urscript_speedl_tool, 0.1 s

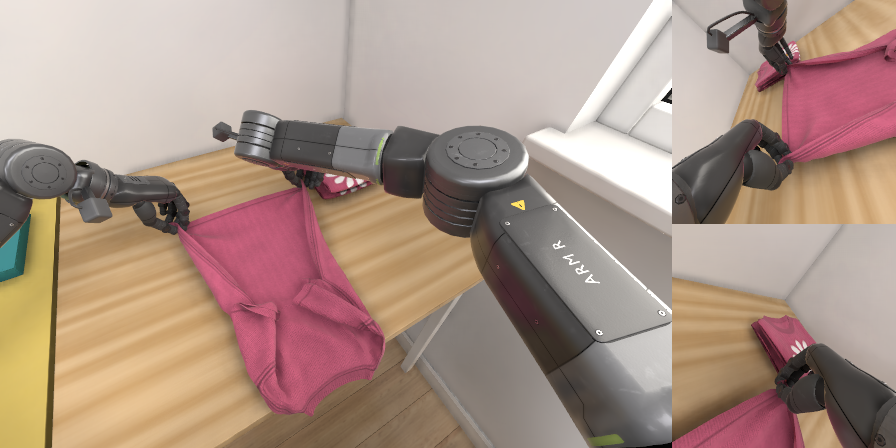R -69 427 524, 5 99 10, 42 -11 90, 0, tips 16 46 122, 22 57 126, 4 55 125, -13 50 122, -27 52 109. L -299 429 381, 1 100 2, -62 2 -79, 0, tips 18 -45 122, 22 -59 126, 4 -57 125, -12 -52 121, -27 -54 110. Base. Camera 479, 2 73 68, 100 -3 0

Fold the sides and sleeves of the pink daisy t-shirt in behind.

speedl(in_tool([0.022, 0.037, -0.001, -0.15, -0.01, -0.10]), a=5) # right
rq_move(255) # right
set_thumb([0.000, 0.000, 0.000]) # right
set_index([0.000, 0.000, 0.000]) # right
set_middle([0.000, 0.000, 0.000]) # right
set_ring([0.000, 0.000, 0.000]) # right
set_little([0.000, 0.000, 0.000]) # right
speedl(in_tool([-0.043, -0.002, -0.010, -0.03, 0.00, -0.03]), a=5) # left
rq_move(255) # left
set_thumb([0.000, 0.000, 0.000]) # left
set_index([0.000, 0.000, 0.000]) # left
set_middle([0.000, 0.000, 0.000]) # left
set_ring([0.000, 0.000, 0.000]) # left
set_little([0.000, 0.000, 0.000]) # left
set_base([0.000, 0.000, 0.00])
